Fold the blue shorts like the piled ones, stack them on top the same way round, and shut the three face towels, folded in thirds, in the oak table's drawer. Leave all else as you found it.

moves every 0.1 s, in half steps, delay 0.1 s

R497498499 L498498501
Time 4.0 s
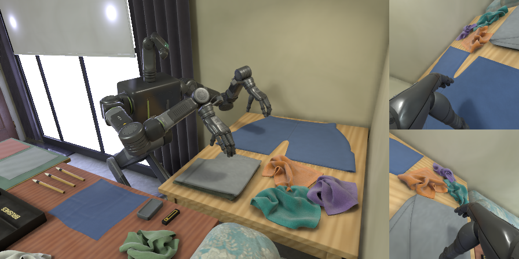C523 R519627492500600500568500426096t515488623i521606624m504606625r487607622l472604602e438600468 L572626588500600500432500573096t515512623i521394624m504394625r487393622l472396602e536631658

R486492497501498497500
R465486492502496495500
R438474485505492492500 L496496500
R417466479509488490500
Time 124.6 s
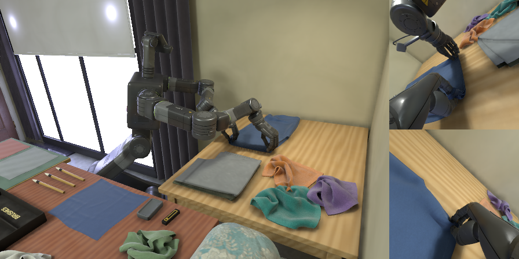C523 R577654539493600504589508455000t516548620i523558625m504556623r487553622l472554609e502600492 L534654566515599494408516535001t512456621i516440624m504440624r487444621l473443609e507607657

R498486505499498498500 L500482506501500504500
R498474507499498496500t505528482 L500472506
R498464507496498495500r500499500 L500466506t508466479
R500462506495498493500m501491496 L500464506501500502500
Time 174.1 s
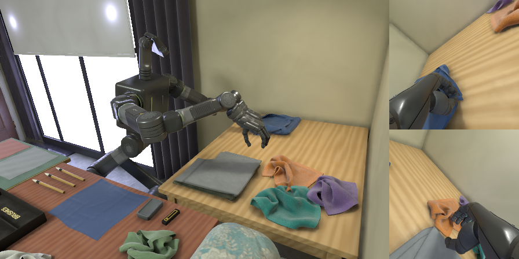C523 R554627499510599497597489478040t515519624i521575625m504574625r487575621l472577609e455590471 L570654586509600498404509527000t513452620i521444626m504442625r488450621l473448609e514639661

L505484507
L508470510499498503500l500501500
L511456511
L511450511501500502500e519470499
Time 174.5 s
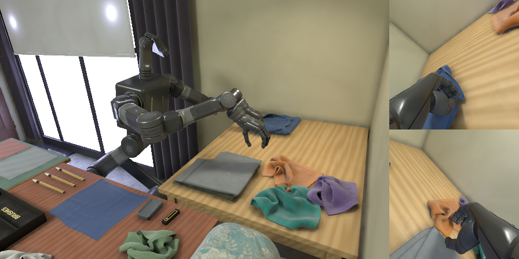C523 R555627499510599497597490478040t515519624i521575625m504574625r487575621l472577609e455590471 L572651587508600498404508526000t514452620i523444626m504442626r488450621l473448609e515638661

L513450512
L511460511
L507468508
L503480503
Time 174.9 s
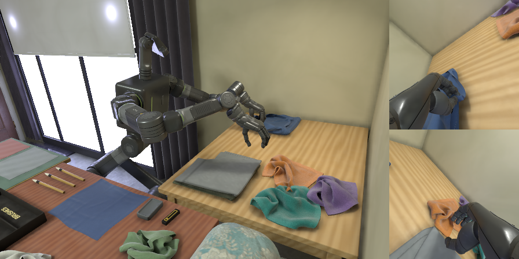C523 R554627499510599497597489478040t515519624i521575625m504574625r487575621l472577609e455590471 L574643589507600498404507527000t514452620i523444626m504442626r488450621l473449609e519633661

L501490502
hold
hold
L504486505498500501500
L513472510496500501500
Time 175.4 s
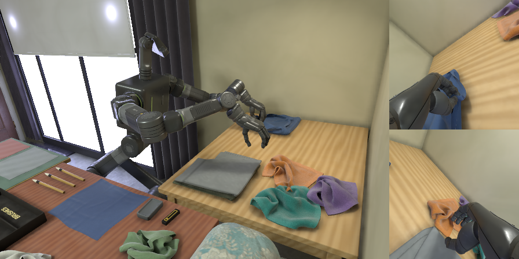C523 R554627499510599497597490478040t515519624i521575625m504574625r487575621l472577609e455590471 L575641589507600498404507527000t514452620i523444626m504442626r488450621l473449609e519632661

L524458517493500503500
L530452521493500503500
L533452524490500502500
L535454525490500502500
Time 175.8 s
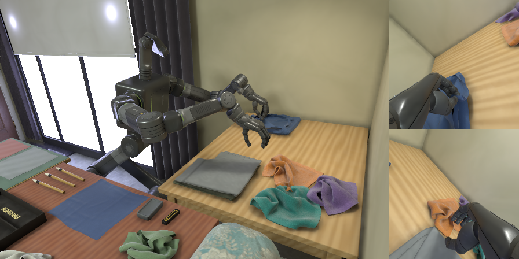C523 R554627499510599497597489478040t515519624i521575625m504574625r487575621l472577609e455590471 L580632593505600493404507527000t514452620i523444626m504442626r488450621l473449609e521627661

L539464528491500504500
L543470528491500504500t507470481
L548476531491500504500
L551478532491500504500
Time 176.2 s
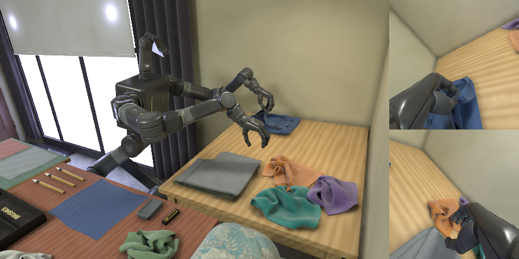C523 R554627499510599497597489478040t515519624i521575625m504574625r487575621l472577609e455590471 L587627597503599487404506527000t514452620i523444626m504442626r488450621l473449609e522624662

L554480533491500504500
L552484534491502505500i496525488r500501500
L554488533491500504500m501515493
L551494532491500505500
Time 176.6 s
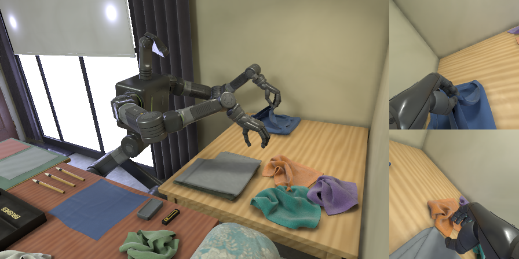C523 R554627499510599497597489478040t515519624i521574625m504574625r487575621l472577609e455590471 L599624604498598481404504527000t513452620i522444626m504443626r488451621l473449609e525619662

L551504532491498504500
L551510532491498504500
L550520530491498504500m500515493l500501500
L551526527491498505500
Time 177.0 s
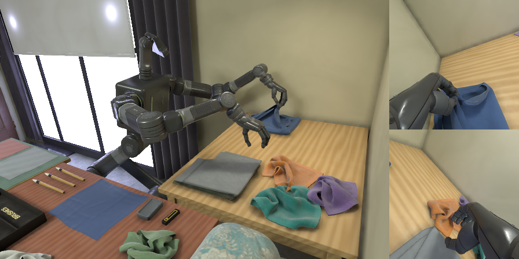C523 R554627499510599497597489478040t515519624i521575625m504574625r487575621l472577609e454590471 L609626609495597475403502526000t513452620i522445626m504443626r488451621l473449609e526616660

L549532526493498505500
L544534524493498505500t508469481i497525488r500501500
L538538522494498502500
L533540517496496500500t508469480i497526487
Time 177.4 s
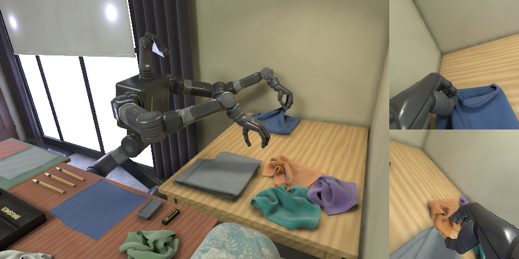C523 R554627499510599497597489478040t515519624i521575625m504574625r487575621l472577609e454590471 L618633614492595470403499525000t513452621i522444626m502444626r488452621l473450609e528613656

L529546514496496500500t508468480
L527548513496496500500
L521546509496496500500
L513536506
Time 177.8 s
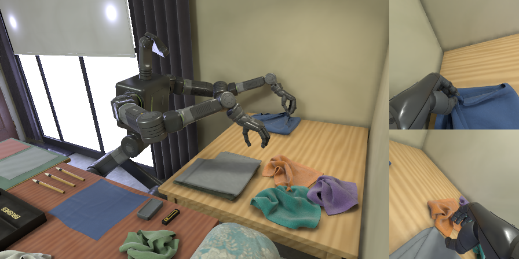C523 R554627499510599497597489478040t515519624i521574625m504574625r487575621l472577609e454590471 L624642616492594467403500523000t513452621i522444626m502443626r488452621l473450609e528611653

L506518504
hold
hold
L496498500
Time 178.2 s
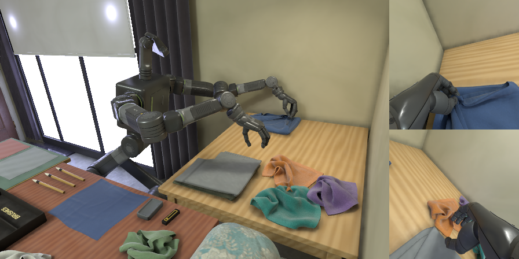C523 R554627499510599497597489478040t515519624i521574625m504574625r487575621l472577609e454590471 L625645616493594466402500522000t513452621i522444626m502443626r488452621l473450609e529611651

hold
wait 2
Lt507473483i497522489m502512493r500498501l499498500
L498496501t504494496i498506496m502500497r499488502l498491501
Lt503519503i499488499m502487499r499477501l499478501
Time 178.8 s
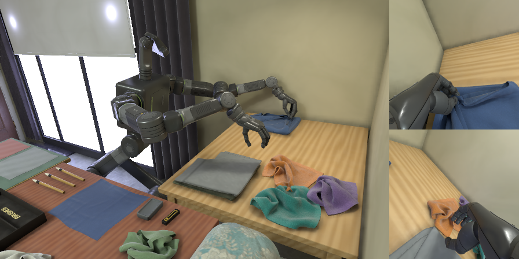C523 R554627499510599497597490478040t515519624i521575625m504574625r487575621l472577609e454590471 L625646616493594466402500522000t513452621i522444626m502443626r488452622l473449609e529611651

Lt502529504i499482500m501486499r500474501l500479500
Lt503531504i499481500m501484500r501485499l501487499
Lt500516501i500490500m500492500l501493499
Lt500504500i500498500l501496499
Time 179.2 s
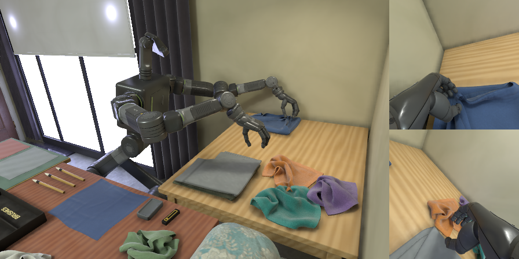C523 R554627499510599497597490478040t515519624i521574625m504574625r487575621l472577609e454590471 L625646616493594466402500522040t515480625i521425625m504427625r487425623l472427610e529611651

hold
hold
L497498499
hold
L499496498
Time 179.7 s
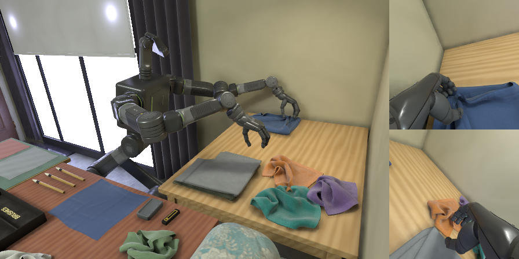C523 R554627499510599497597490478040t515519624i521574625m504574625r487575621l472577609e454590471 L625646616493594466402500522041t515481624i521425626m504425625r488425622l473423609e529611651

hold
L499496498
L497498499
hold
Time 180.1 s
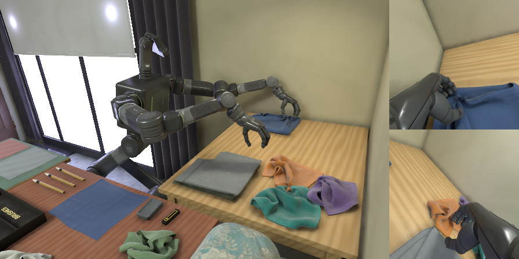C523 R554627499510599497597489478040t515519624i521575625m504574625r487575621l472577609e454590471 L626646616493594466402500522041t515481624i521425626m504425625r488425622l473423609e529610650

L497496499
hold
L499496498
hold
